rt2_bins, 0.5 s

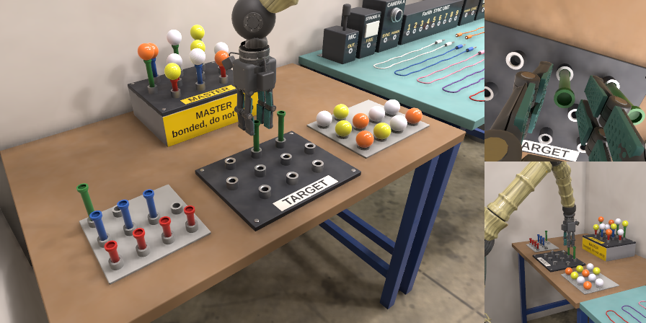R 730 -135 101, 1 0 -100, -29 -96 0, 39. Camera 257 476 514, 54 -63 -56, -78 -63 -4

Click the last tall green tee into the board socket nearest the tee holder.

0 130 134 158 128 128 128 166
